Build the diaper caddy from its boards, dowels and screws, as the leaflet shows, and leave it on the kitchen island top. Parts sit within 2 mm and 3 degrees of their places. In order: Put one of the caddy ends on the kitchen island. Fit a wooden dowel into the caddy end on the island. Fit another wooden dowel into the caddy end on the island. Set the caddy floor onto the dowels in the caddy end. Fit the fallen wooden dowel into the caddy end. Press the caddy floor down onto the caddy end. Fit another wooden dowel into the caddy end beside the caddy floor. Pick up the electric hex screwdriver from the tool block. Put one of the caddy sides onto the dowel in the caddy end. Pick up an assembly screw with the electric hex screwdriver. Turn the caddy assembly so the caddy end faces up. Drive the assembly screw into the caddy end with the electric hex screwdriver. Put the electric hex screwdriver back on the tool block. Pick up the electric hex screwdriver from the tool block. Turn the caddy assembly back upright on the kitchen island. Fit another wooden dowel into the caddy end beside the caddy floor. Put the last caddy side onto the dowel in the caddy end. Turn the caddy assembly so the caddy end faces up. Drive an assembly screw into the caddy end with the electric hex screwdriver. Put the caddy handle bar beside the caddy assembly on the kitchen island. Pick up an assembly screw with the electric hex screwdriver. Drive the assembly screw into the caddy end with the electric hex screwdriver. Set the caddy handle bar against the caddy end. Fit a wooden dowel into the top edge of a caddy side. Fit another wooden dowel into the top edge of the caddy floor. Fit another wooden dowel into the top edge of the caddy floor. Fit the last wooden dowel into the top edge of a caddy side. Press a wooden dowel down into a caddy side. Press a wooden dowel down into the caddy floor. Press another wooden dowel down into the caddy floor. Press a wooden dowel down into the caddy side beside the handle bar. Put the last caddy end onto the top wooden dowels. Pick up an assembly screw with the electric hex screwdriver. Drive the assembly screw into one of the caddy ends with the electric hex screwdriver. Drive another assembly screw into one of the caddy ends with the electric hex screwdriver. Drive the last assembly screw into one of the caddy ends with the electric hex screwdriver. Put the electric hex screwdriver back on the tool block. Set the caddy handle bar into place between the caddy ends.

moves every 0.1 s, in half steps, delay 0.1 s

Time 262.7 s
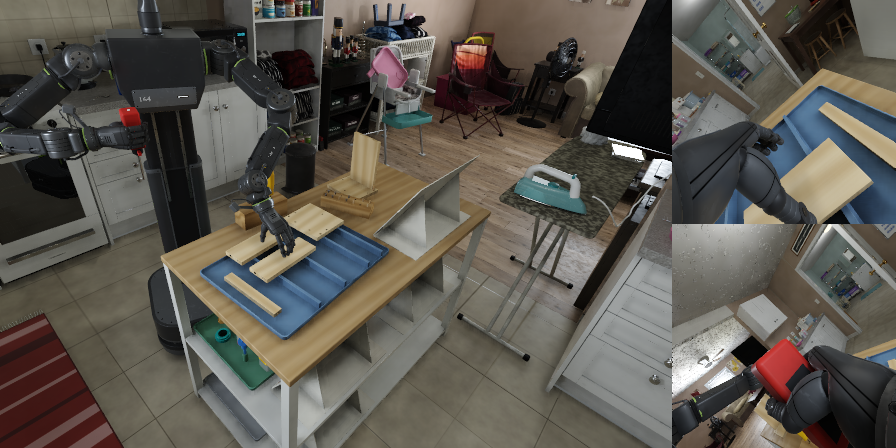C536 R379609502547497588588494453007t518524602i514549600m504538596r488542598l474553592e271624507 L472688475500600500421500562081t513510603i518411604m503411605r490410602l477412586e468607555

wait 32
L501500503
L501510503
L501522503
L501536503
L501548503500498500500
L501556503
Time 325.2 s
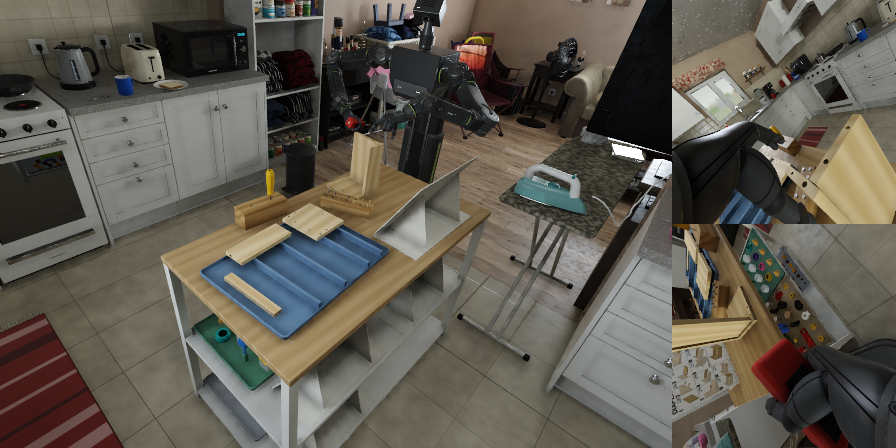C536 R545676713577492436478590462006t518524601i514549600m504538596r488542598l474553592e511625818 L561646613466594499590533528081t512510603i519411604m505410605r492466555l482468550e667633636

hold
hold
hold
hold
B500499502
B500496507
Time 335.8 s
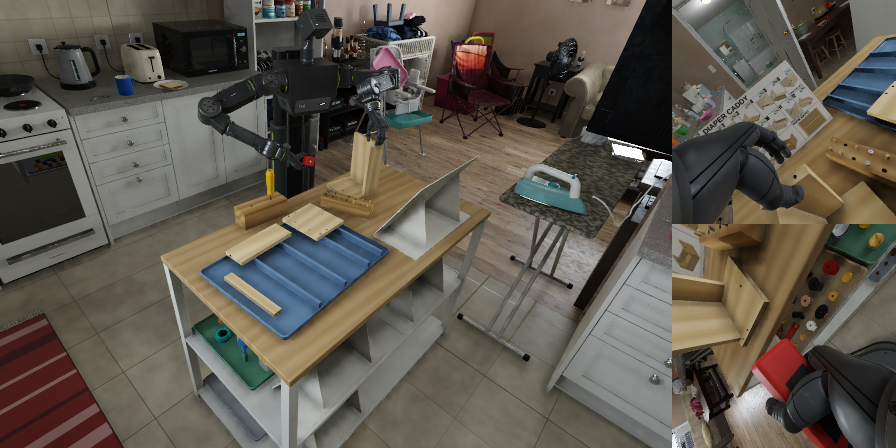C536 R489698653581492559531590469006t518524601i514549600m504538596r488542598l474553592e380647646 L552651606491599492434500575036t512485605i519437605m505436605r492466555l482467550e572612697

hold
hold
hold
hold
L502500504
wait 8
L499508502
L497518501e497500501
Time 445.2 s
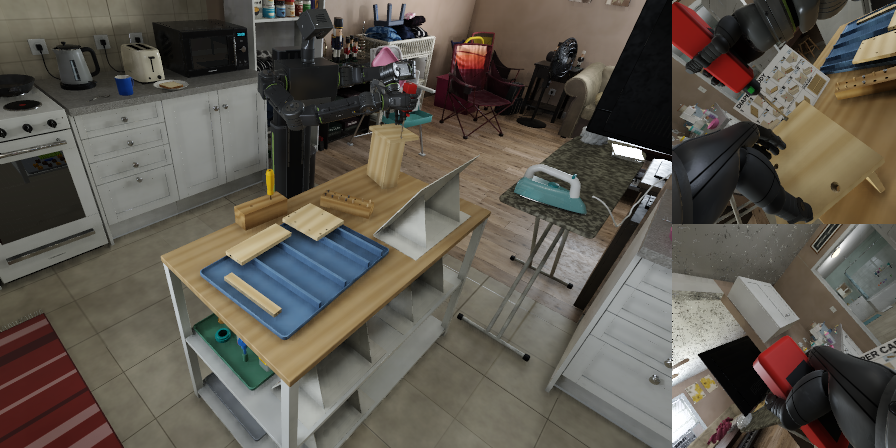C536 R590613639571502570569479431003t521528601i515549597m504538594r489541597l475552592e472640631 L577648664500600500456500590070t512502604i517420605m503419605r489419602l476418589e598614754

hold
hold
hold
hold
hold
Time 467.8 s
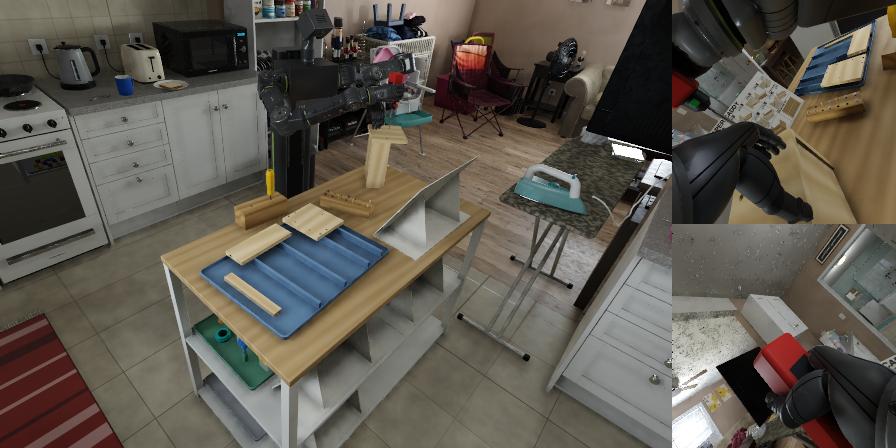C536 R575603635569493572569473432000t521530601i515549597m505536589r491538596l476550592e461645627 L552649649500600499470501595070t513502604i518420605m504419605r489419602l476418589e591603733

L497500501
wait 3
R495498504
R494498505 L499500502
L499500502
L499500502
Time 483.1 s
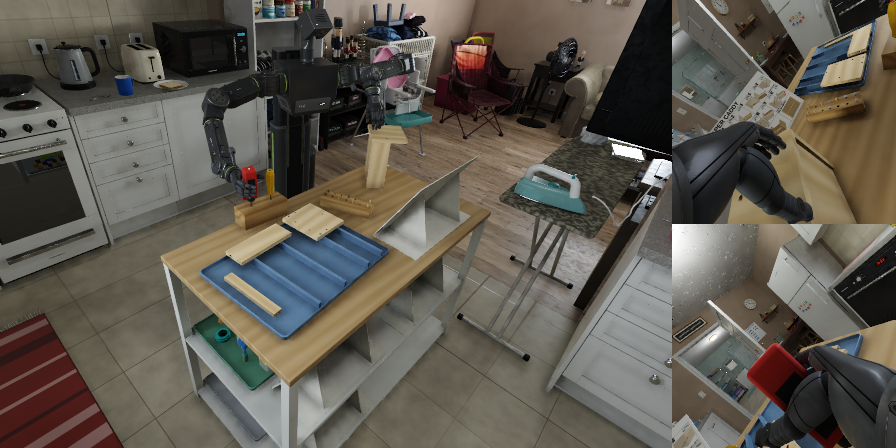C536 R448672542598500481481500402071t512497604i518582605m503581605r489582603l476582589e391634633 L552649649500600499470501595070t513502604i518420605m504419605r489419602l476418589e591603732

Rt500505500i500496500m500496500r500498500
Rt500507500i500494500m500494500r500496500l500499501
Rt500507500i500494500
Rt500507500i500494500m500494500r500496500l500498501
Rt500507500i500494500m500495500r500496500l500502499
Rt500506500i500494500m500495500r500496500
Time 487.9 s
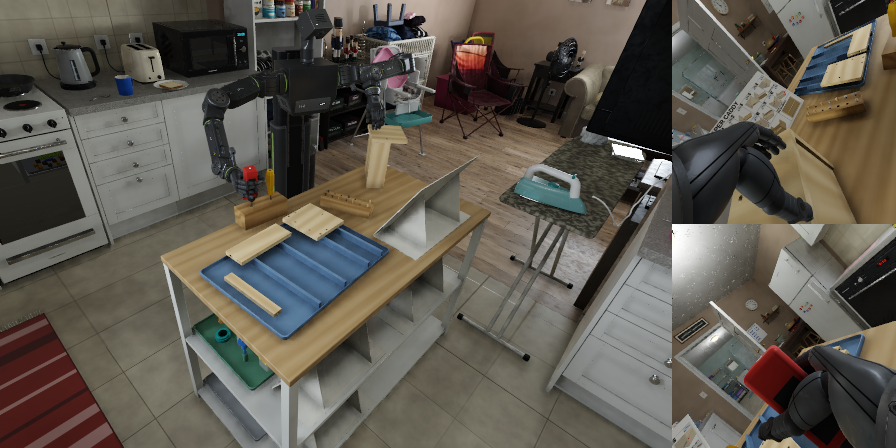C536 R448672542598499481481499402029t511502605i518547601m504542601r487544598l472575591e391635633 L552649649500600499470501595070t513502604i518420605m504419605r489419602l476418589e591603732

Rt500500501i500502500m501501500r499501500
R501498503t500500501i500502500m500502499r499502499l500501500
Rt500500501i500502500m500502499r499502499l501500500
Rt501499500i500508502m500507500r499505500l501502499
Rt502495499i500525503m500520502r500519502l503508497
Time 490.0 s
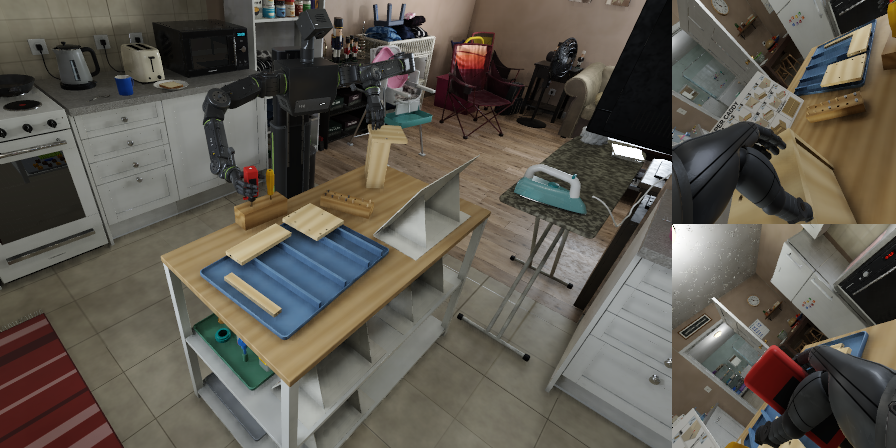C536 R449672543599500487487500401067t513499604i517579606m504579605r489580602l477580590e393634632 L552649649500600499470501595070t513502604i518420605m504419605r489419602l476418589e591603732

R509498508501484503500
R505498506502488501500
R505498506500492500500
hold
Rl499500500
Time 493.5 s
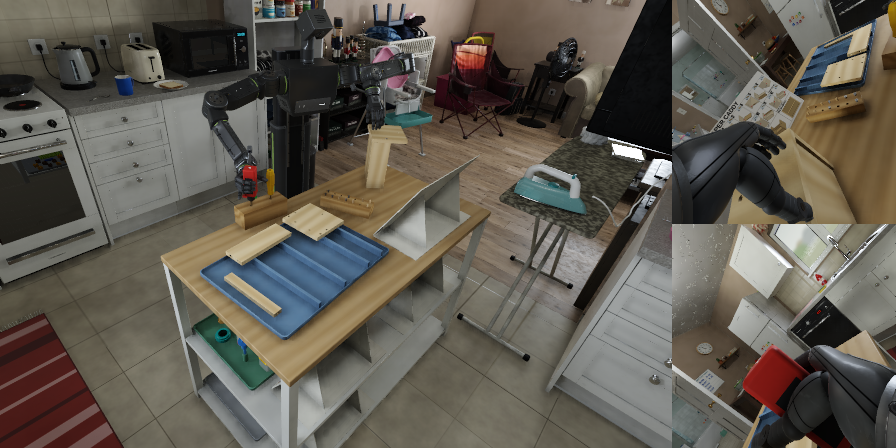C536 R446671538573497432432503427033t513492603i518538595m504539593r490539592l473595581e390637634 L552649649500600499470501595070t513502604i518420605m504419605r489419602l476418589e591603732

R498498503503516499500
hold
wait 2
Rt499505501i498490492m500492492r502490492
Rt500502501i499497498m500497498r501496497l500501500
Rt500499500i500501500m500501500r500501500
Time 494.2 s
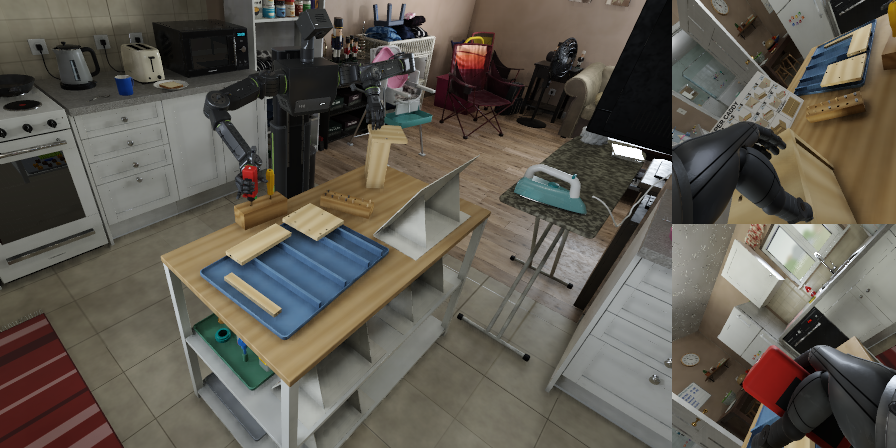C536 R446672537568497427427503432033t513492603i518538595m504539593r490539592l473595581e392637633 L552649649500600499470501595070t513502604i518420605m504419605r489419602l476418589e592603732

Rt500499500
Rt501500500i501501499m500501499r499501500
Rt501499500i501501499m500501499r499501499l500499501
Rt500498500i502513505m500512505r499508503l501497502
Rt500499500i502531509m500526509r499524507l502497503
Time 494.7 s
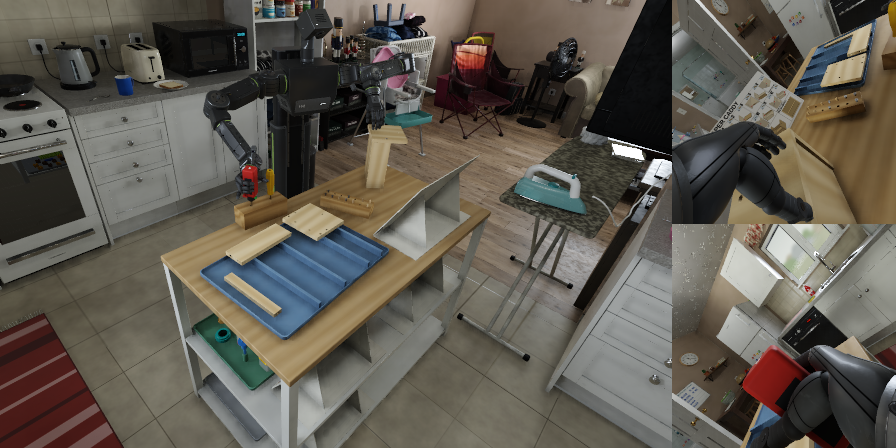C536 R446672538568498427427504432042t513488602i518542596m504543595r490543594l473595580e391637633 L552649649500600499470501595070t513502604i518420605m504419605r489419602l476418589e591603732

Rt500501501i503544507m500534509r499537508l502496503
Rt500502501i499530503m500526506r500528506l502498502
Ri498513500m499516502r501516501l502496503
Ri497500500r501506500
Rm499504500
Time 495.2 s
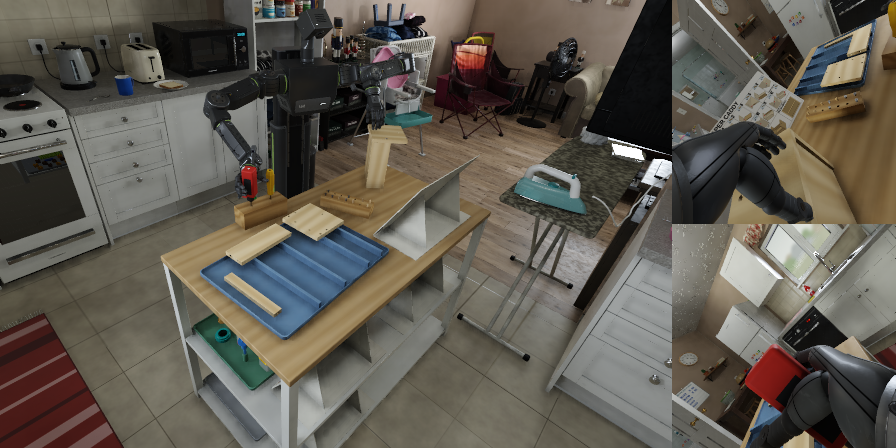C536 R446672538568498427427504432079t513488603i519583605m504579605r489579602l476590584e391637633 L552649649500600499470501595070t513502604i518420605m504419605r489419602l476418589e591603732

Rm500502500
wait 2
Rl500499500
Rl500498501
Rl500498501
Rl501497502
Rl501496502
Rl500497502
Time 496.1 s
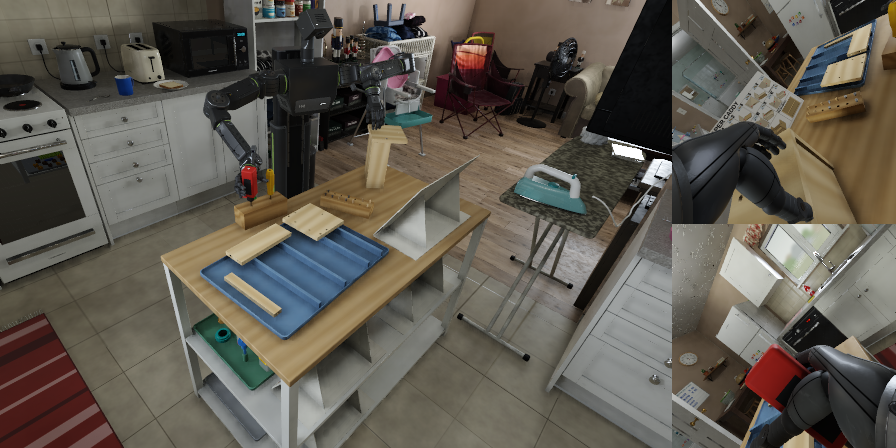C536 R446672538568498427427504432080t513489603i518581605m503581605r490581603l477585587e391637633 L552649649500600499470501595070t513502604i518420605m504419605r489419602l476418589e591603732

Rl500498501
hold
Rt499508502i500499500l500501499
Rt500518504i500493501m500497500
Rt500529503i500487501m500493500r500495500l500502499
Rt501529502i500486501m500492500l500494503
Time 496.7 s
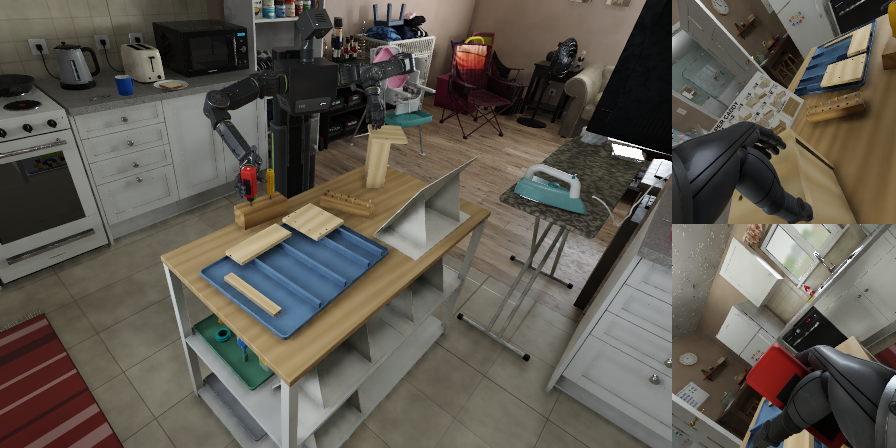C536 R446671538568498427427504432063t513502606i518575606m503579605r490581603l477584587e391637633 L552649649500600499470501595070t513502604i518420605m504419605r489419602l476418589e591603732

Rt499495498i500506499m500503500r500501500l500498501
R496498509t499487497i500512499
R491498523t499486497i500514499l500497501
R480498542i500505499
R469496556t500499500i500499500l500498501
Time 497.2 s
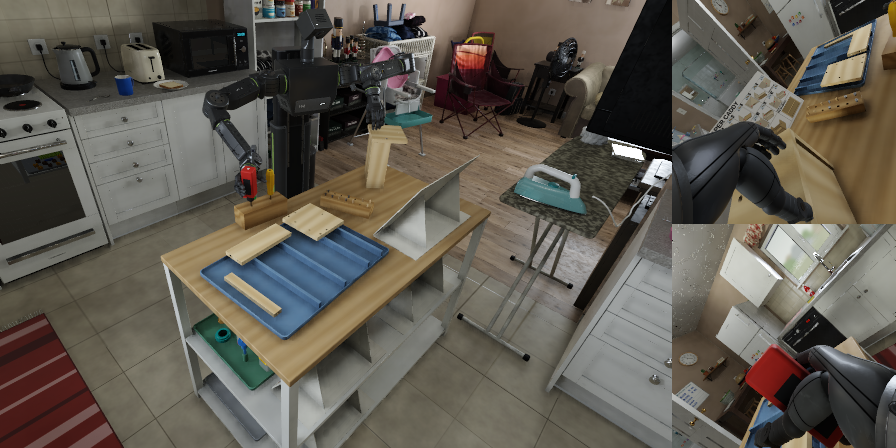C536 R445672541568498427427504432076t512494604i518584605m503582605r490581603l477581589e389636635 L552649649500600499470501595070t513502604i518420605m504419605r489419602l476418589e591603732

R456496564500500500500t500502501
R448498564
R450498558
R456498550t500501500l500501500
R468498539
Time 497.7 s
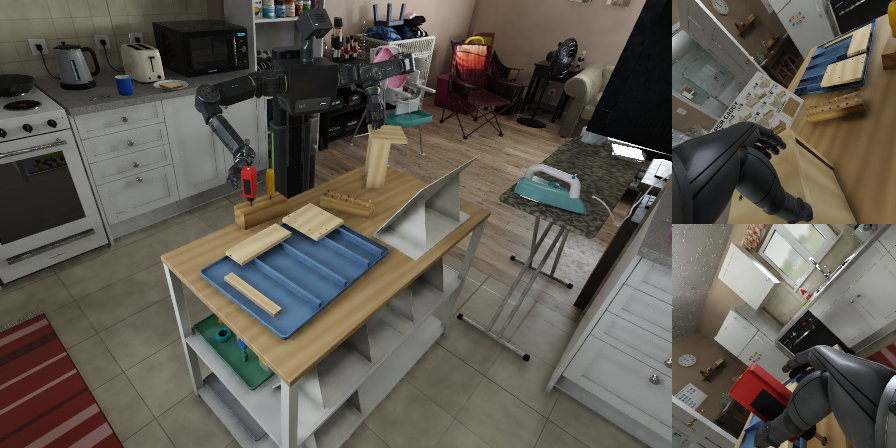C536 R435672553568498426427504432072t512496605i518582605m503582605r490581603l477581589e378634644 L552649649500600499470501595070t513502604i518420605m504419605r489419602l476418589e591603732

R478498528l500501500
R486498517l500501500
R493498510
hold
hold
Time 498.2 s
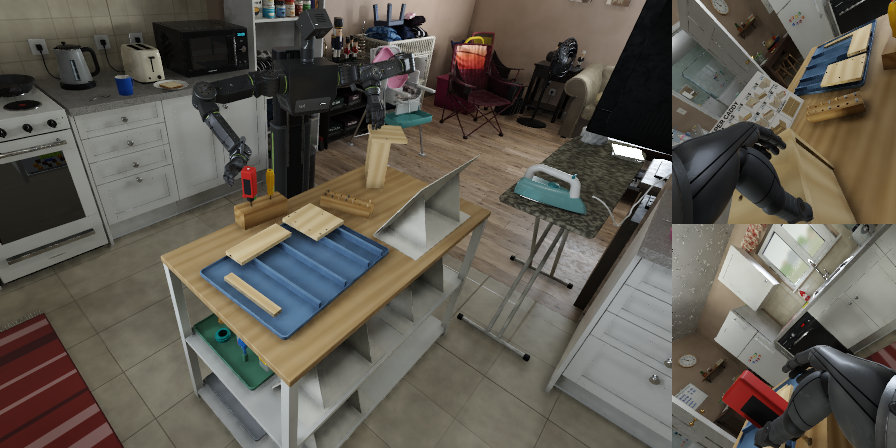C536 R432672556568498427427504432072t512497605i518582605m503582605r490581603l477581589e375633647 L552649649500600499470501595070t513502604i518420605m504419605r489419602l476418589e591603732

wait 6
R502490501492498512500
R504484498483496525500
R507478493472494544500
R508474488463494557500
R508474488457496562500
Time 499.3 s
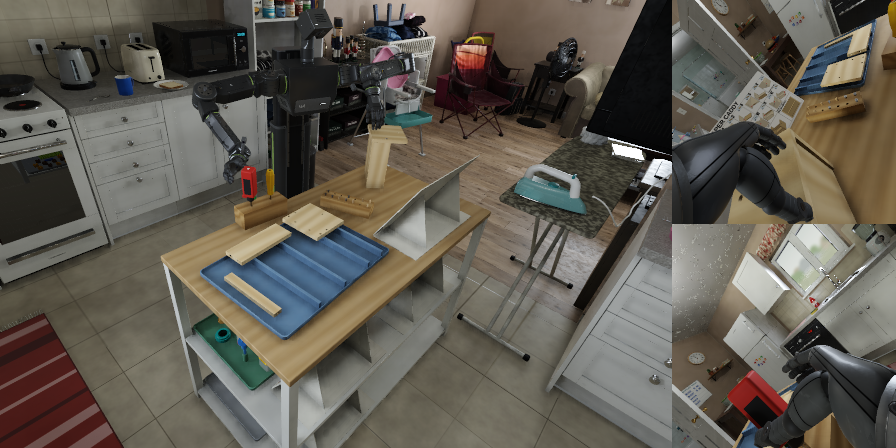C536 R432669555570502428429485431072t512497605i518582605m503582605r490581603l477581589e376633646 L552649649500600499470501595070t513502604i518420605m504419605r489419602l476418589e591603732

R507476490453498565500
R503478495453500565500
R499478497453500565500
R496480502453500565500
R495482507453500565500
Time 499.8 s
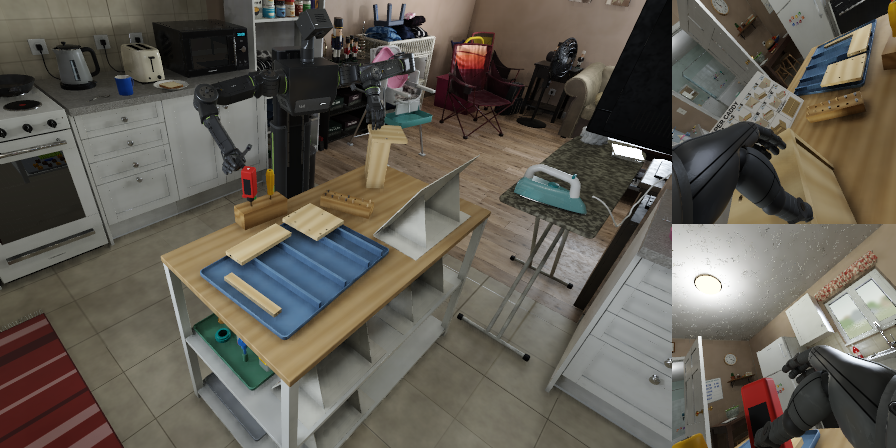C536 R433665553567511427451433444072t512497605i518582605m503582605r490581603l477581589e378635645 L552649649500600499470501595070t513502604i518420605m504419605r489419602l476418589e591603732

R495488511454498566500
R494490513457498565500
R493494514459496566500
R493498514459496566500
R491502516459496569500
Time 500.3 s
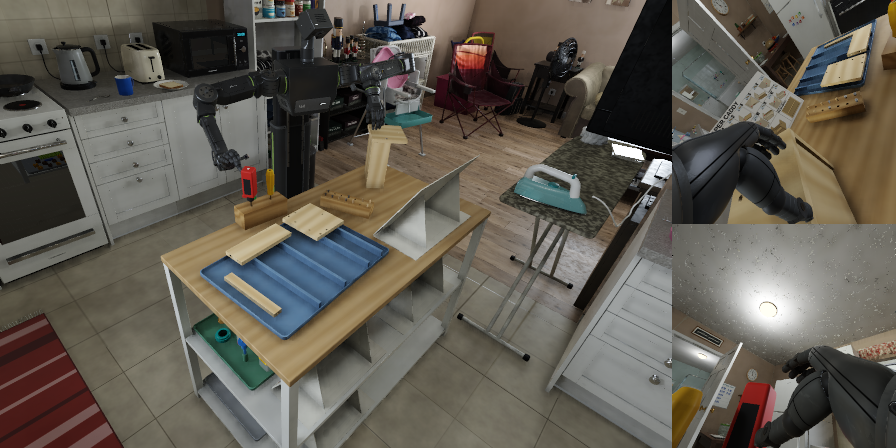C536 R431663555561519423493404471072t512497605i518582605m503582605r490581603l477581589e376634646 L552649649500600499470501595070t513502604i518420605m504419605r489419602l476418589e591603732

R494506515459496569500
R494510515459496569500
R495514514461496568500
R495516511459496566500
R499518509456496567500
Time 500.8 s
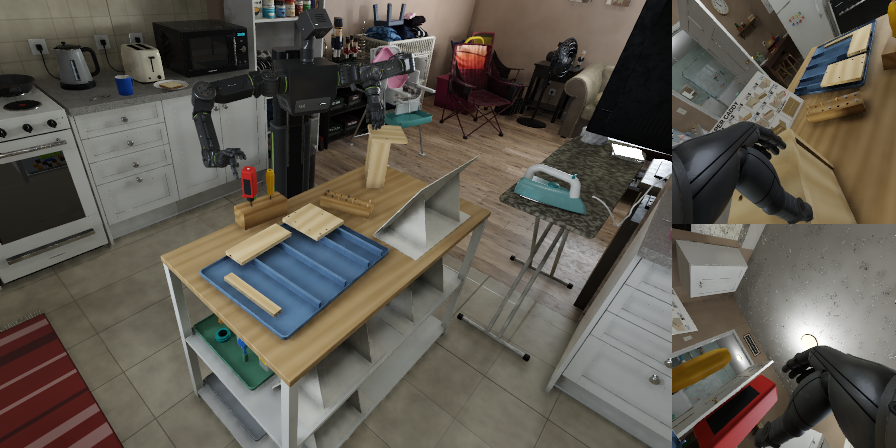C536 R430666557551524418543410500072t512497605i518582605m503582605r490581603l477581589e374633648 L552649649500600499470501595070t513502604i518420605m504419605r489419602l476418589e591603732

R503520507454496566500
R507522507453496565500
R511524505452494562500
R514526505449492560500
R517528504447490558500
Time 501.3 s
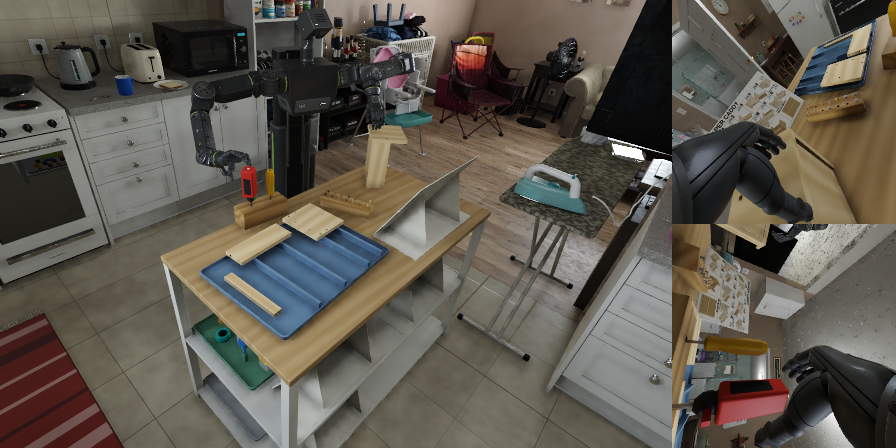C536 R430671558544517412579445528072t512497605i518582605m503582605r490581603l477581589e375633648 L552649649500600499470501595070t513502604i518420605m504419605r489419602l476418589e591603732

R515528506447488556500
R511526505453488547500
R504522505460490540500
R499516504471492528500
R498510503481496521500
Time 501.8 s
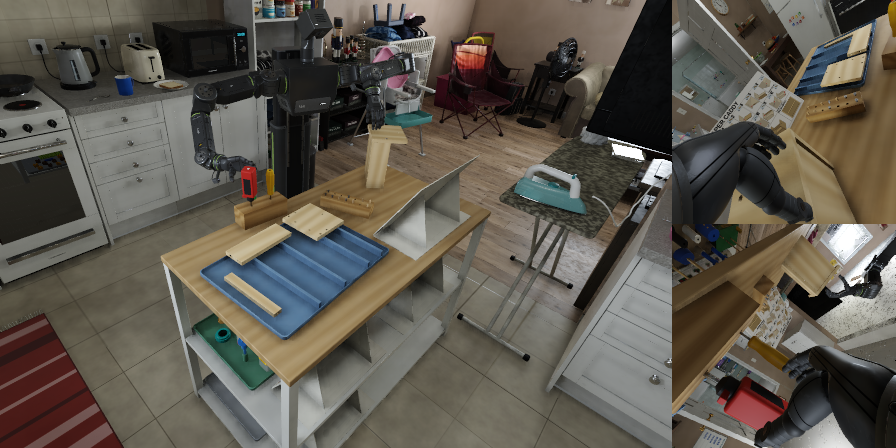C536 R433676558547502412588491547072t512497605i518582605m503582605r490581603l477581589e377634646 L552649649500600499470501595070t513502604i518420605m504419605r489419602l476418589e591603732

R498504503489498512500
hold
hold
hold
hold
hold
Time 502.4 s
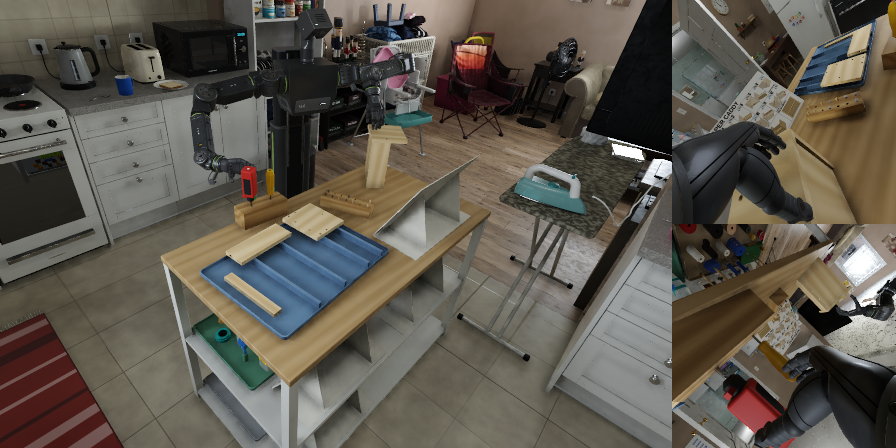C536 R432677559548500412588500548072t512497605i518582605m503582605r490581603l477581589e377634646 L552649649500600499470501595070t513502604i518420605m504419605r489419602l476418589e592603732

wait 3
R507500493
R515500481
R523500467500502500500
R527500458
R530500453500504500500
R533500450
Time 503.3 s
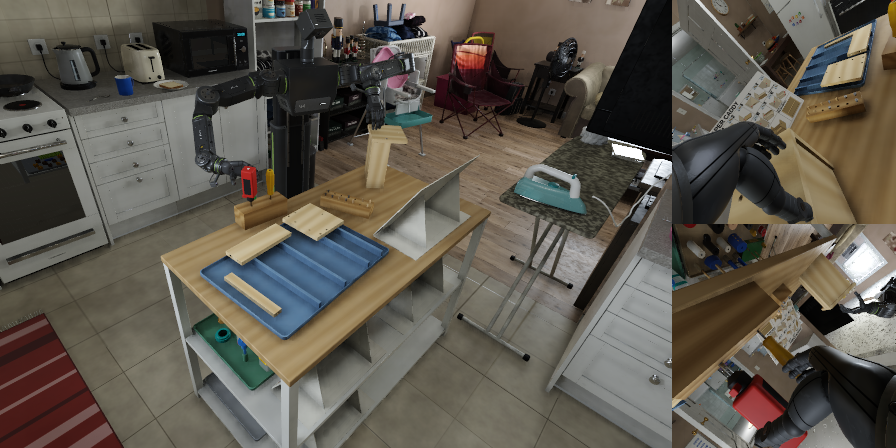C536 R436678552548500412588500548072t512497605i518582605m503582605r490582603l477581589e382637641 L552649649500600499470501595070t513502604i518420605m504419605r489419602l476418589e591603732

R534498451
R533498452
R532496461
R530498470
R525498481
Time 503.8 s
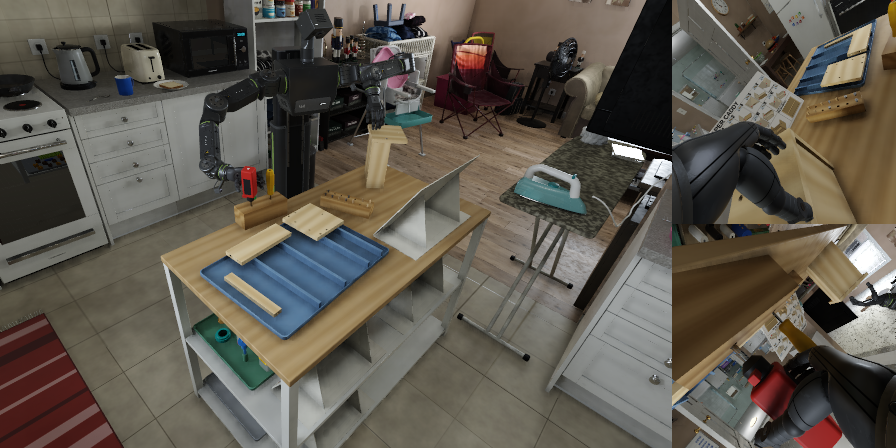C536 R443678542547500412588500547072t512497605i518582605m503582605r490582603l477581589e392641634 L552649649500600499470501595070t513502604i518420605m504419605r489419602l476418589e591603732

R518498488
hold
hold
hold
Rt501501500
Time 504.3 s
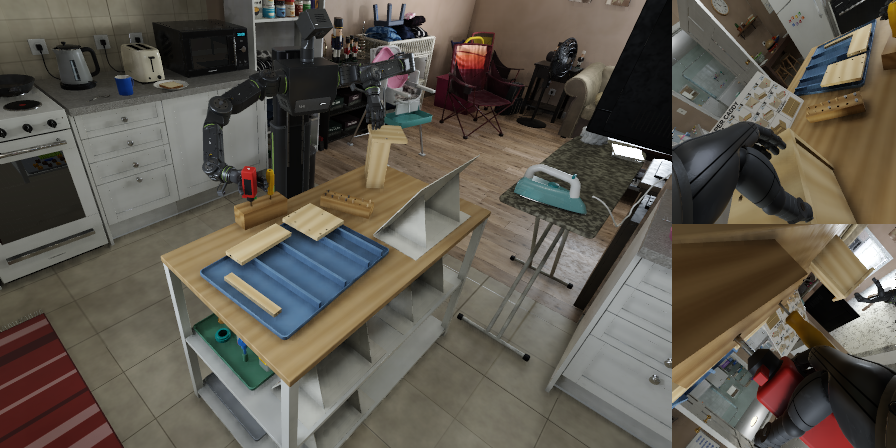C536 R445678539547500412588500547073t512496604i518582605m503582605r490582603l477581589e394642632 L552649649500600499470501595070t513502604i518420605m504419605r489419602l476418589e591603732

hold
Rt501502500
Rt500501500i500496500m500496500r500497500l500496502
Ri500495500m500495500r500496500l500495502
Rl500495502
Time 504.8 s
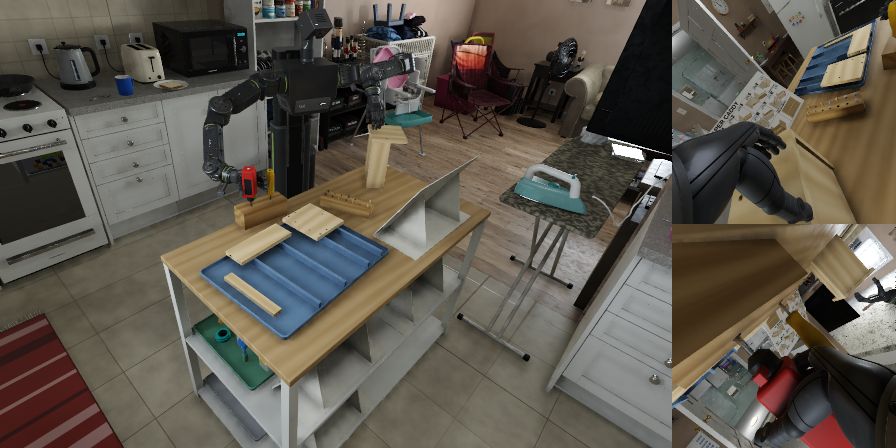C536 R446678539547500412588500547070t513497604i518580605m503580605r490580603l477579590e394642632 L552649649500600499470501595070t513502604i518420605m504419605r489419602l476418589e592603732

Ri500496500m500495500r500496500l500495501
Ri500495500m500495500r500496500l500495500
Rm500495500r500496500l500496500
Ri500495500m500495500r500496500l500496500
Ri500495500m500495500r500496500l500495500
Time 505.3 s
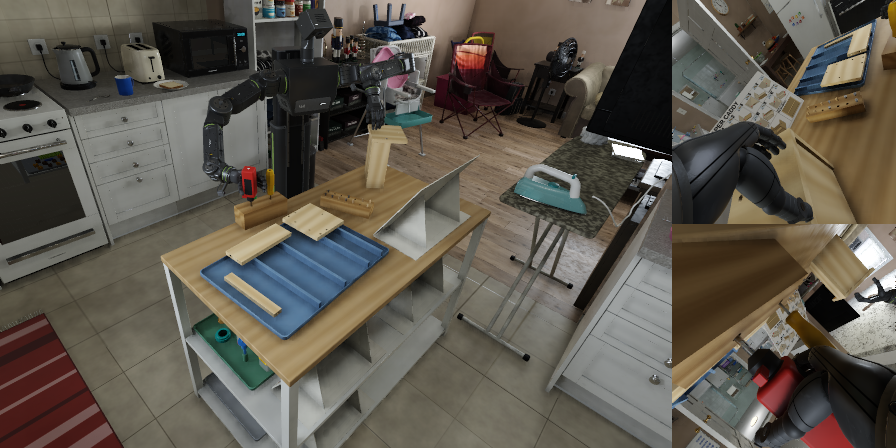C536 R446678539547500412588500547063t513497604i518573605m504572605r490574602l477571592e394642632 L552649649500600499470501595070t513502604i518420605m504419605r489419602l476418589e591603732

Ri500495500m500495500r500496500
Ri500495500m500495500r500496500l500496500
Ri500495500m500495500r500495500l500495500
Ri500495500m500495500r500495500
Ri500495500m500495500r500495500l500496500
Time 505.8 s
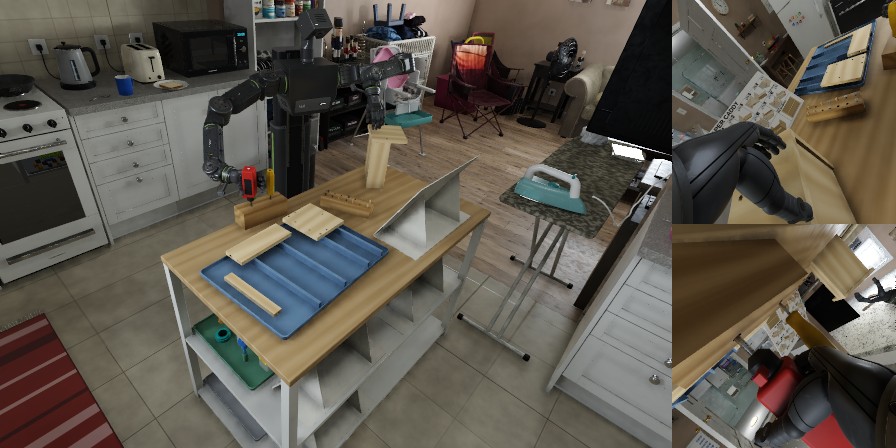C536 R446678539547500412588500547055t513497604i518565605m504565605r490568602l477564592e394642632 L552649649500600499470501595070t513502604i518420605m504419605r489419602l476418589e591603732

Ri500495500m500495500r500495500l500495500
Ri500495500m500495500r500495500
Ri500495500m500495500r500494500l500495500
Ri500494500m500495500r500494500l500495500
Ri500495500m500495500r500494500l499500500
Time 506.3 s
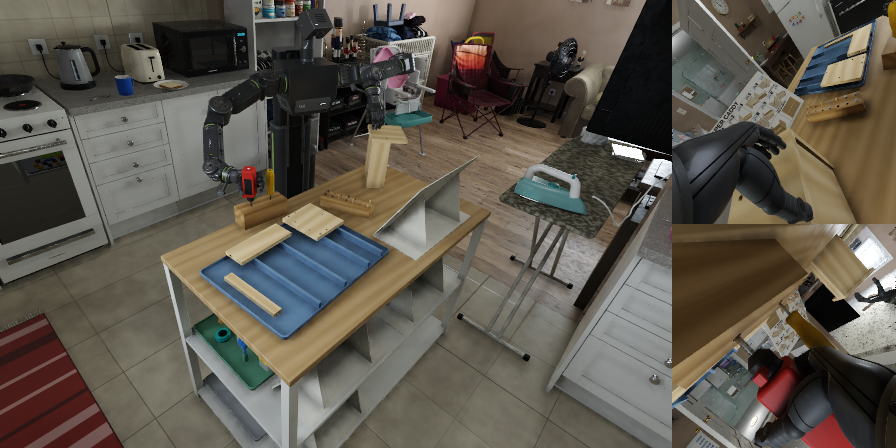C536 R446678539547500412588500547048t513497604i518558605m504557605r490560603l477557592e394642632 L552649649500600499470501595070t513502604i518420605m504419605r489419602l476418589e591603732

Ri500494500m500495500r500494500
Ri500494500m500494500r500494500
Ri500494500m500494500r500494500l500501500
Ri500500499m500494500r500494500
Ri500501499m500494499r500494500
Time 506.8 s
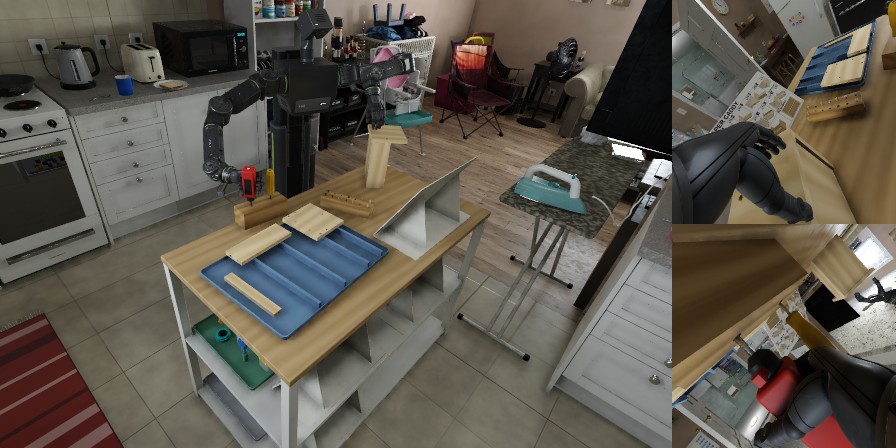C536 R446678539547500412588500547041t513496604i518551606m504549606r490551603l477558592e394642632 L552649649500600499470501595070t513502604i518420605m504419605r489419602l476418589e591603732

Rm500494500r500494499
Rt500505501i500498500m500499499
Rt501525500i499487496m500496497l500499500
Rt502544494i499479491m500492494r500495498l500498500
Rt504552488i499476488m501490494r501493497l500497500
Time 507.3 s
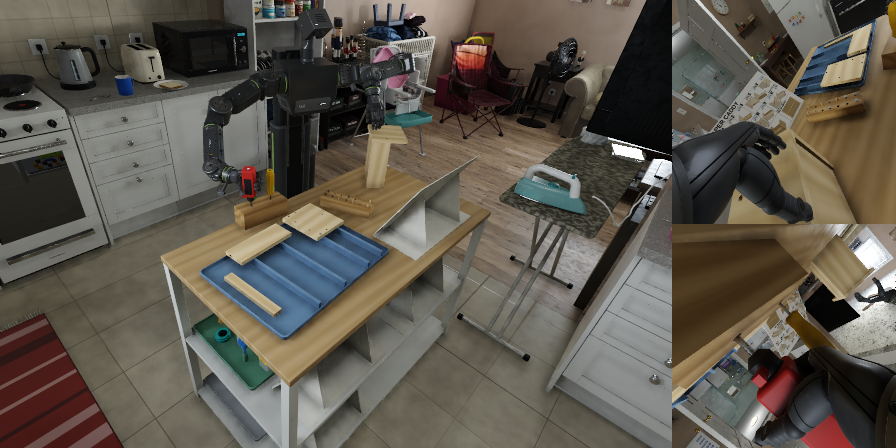C536 R446678539547500412588500547031t513502605i517548604m504543604r490545602l477558592e394642632 L552649649500600499470501595070t513502604i518420605m504419605r489419602l476418589e591603732

Rt503546488m501490495r501491496l500496499
Ri500483492l501496499
Ri500484493r501491495l501496499
Rm500492495
hold
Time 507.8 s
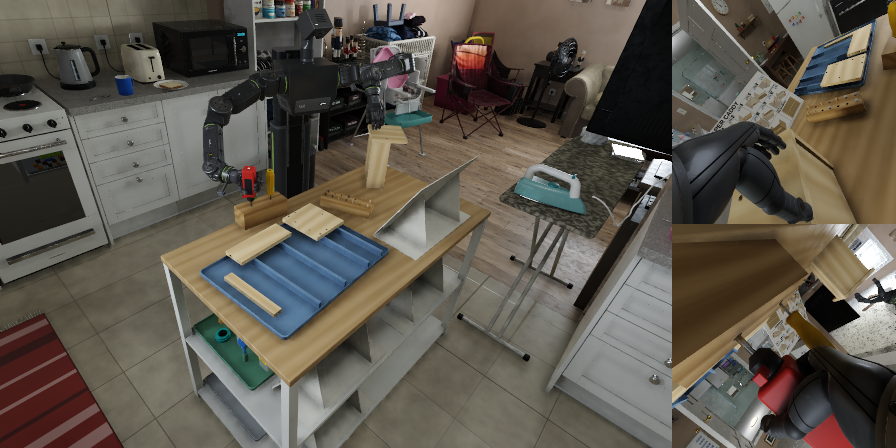C536 R446678539547500412588500547022t513508604i516545602m504541603r490544601l477555591e394642632 L552649649500600499470501595070t513502604i518420605m504419605r489419602l476418589e592603732

hold
Rt499519500i501486492m501494494r502491494l501489499
Rt499523501m502491492r502488492l503485495
hold
Rt500530500i500489494m502492494r501490493l503492496
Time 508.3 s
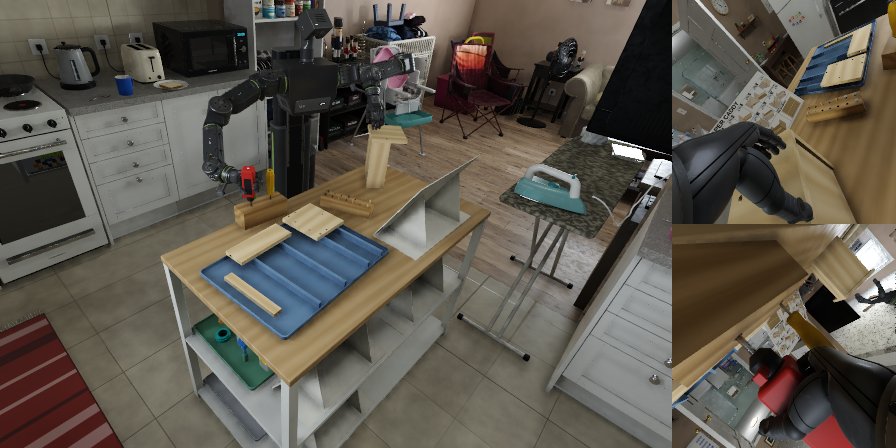C536 R446678539547500412588501547027t513501605i516543600m503540601r491542600l477548590e394642632 L552649649500600499470501595070t513502604i518420605m504419605r489419602l476418589e592603732

Rt499529500i500489493r500490494
Rt499527501m501492494l502494498
Rt497526502l501494498
hold
hold
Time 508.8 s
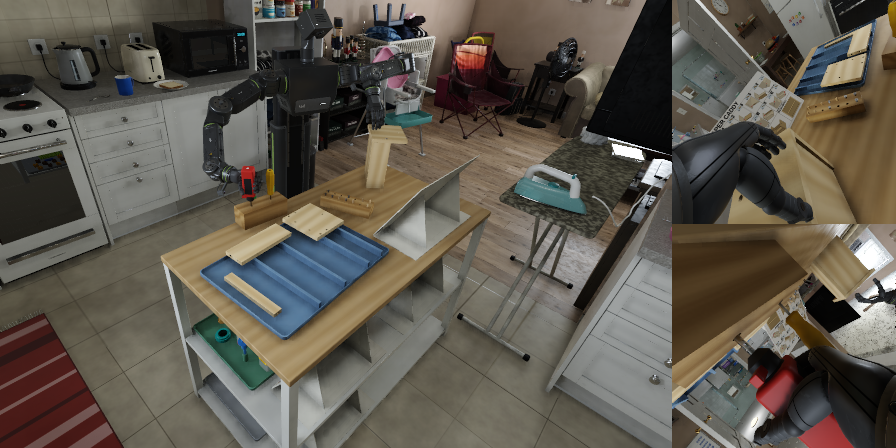C536 R446678539547501412588501547032t513495605i519542600m504539601r488541600l477547589e394642632 L552649649500600499470501595070t513502604i518420605m504419605r489419602l476418589e591603732

hold
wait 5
R502482501
R502466501
R502442501
R501424506
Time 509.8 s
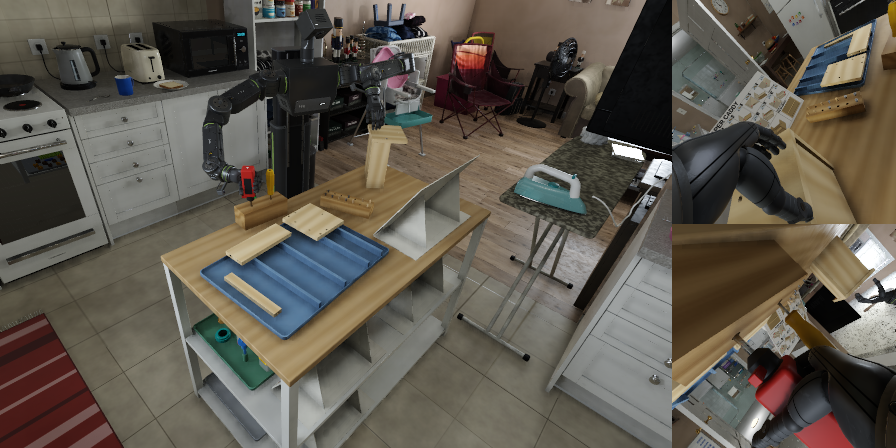C536 R446676539547501412588501547034t514494605i519543600m504540601r487542600l477547589e393640633 L552649648500600500470500595070t513502604i518420605m504419605r489419602l476418589e592603732

R502416508
R501416506
R502426504
R502440504
R499456504501500498500
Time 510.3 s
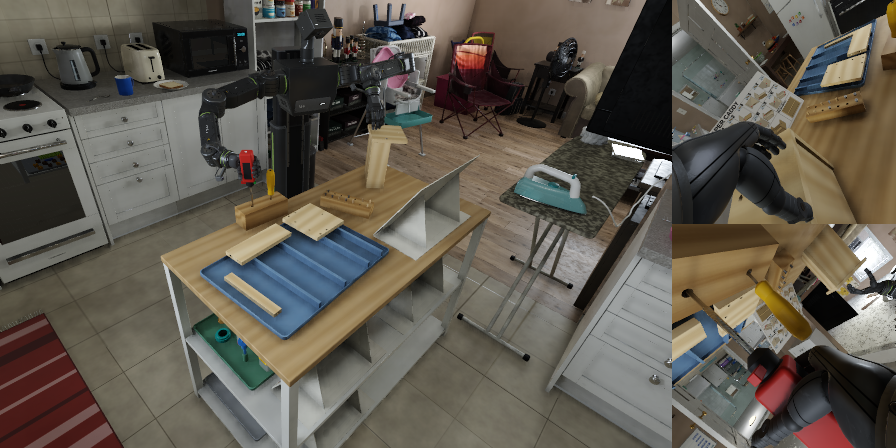C536 R446660539547500412588500547034t515495605i519543600m504540601r487541600l477547589e388634636 L552649649500600499470501595070t513502604i518420605m504419605r489419602l476418589e592603733

R499468504
R501480503
hold
hold
hold
